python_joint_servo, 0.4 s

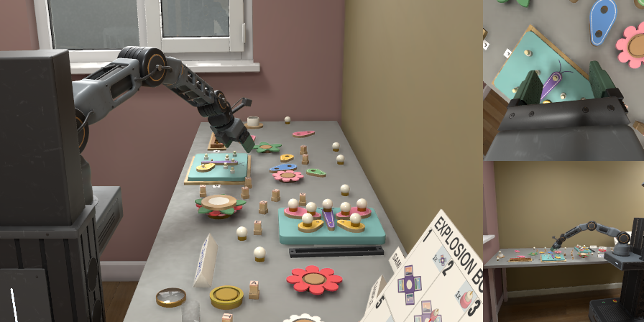R joints 29 66 57 -20 21 -152, 674 -366 96, 47 -40 -79, -65 -76 0, 81. Torso joints 519. Base. Camera -1121 -440 612, 95 4 -30, 3 -100 -2
arm.servo_j([0.505, 1.154, 0.992, -0.348, 0.369, -2.651])
arm.gripper.move(0.081)
torso.move(0.519)
base.move(0.000, 0.000, 0.000)

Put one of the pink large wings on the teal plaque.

base.move(0.102, 0.000, -0.002)
